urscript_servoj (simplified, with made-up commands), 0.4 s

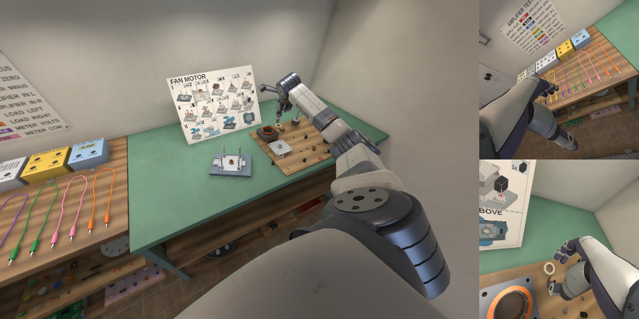R joints 41 62 -21 75 36 -81 47, 578 -631 86, -1 1 -100, 61 -79 -1, 44, tips 15 17 124, 24 76 125, 7 76 125, -10 40 66, -21 39 59. L joints 89 97 -51 127 94 -89 31, 380 400 304, 0 0 -100, -100 0 0, 96, tips 15 12 123, 21 -106 124, 4 -106 125, -13 -107 122, -28 -104 102. Torso joints 619. Base. Camera 115 -47 531, 55 -40 -73, -59 -81 0
right: servoj([0.7199, 1.0760, -0.3735, 1.3065, 0.6232, -1.4055, 0.8241])
right: rq_move(139)
right: set_thumb([0.015, 0.017, 0.124])
right: set_index([0.024, 0.076, 0.125])
right: set_middle([0.007, 0.076, 0.125])
right: set_ring([-0.010, 0.040, 0.066])
right: set_little([-0.021, 0.039, 0.059])
left: servoj([1.5582, 1.6872, -0.8885, 2.2089, 1.6437, -1.5506, 0.5468])
left: rq_move(0)
left: set_thumb([0.015, 0.012, 0.123])
left: set_index([0.021, -0.106, 0.124])
left: set_middle([0.004, -0.106, 0.125])
left: set_ring([-0.013, -0.107, 0.122])
left: set_little([-0.028, -0.104, 0.102])
set_torso([0.619])
set_base([0.000, 0.000, 0.0000])

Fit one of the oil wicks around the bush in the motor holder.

right: servoj([0.7417, 1.0097, -0.3980, 1.1594, 0.5185, -1.3572, 0.9044])
set_base([0.000, 0.000, -0.0002])
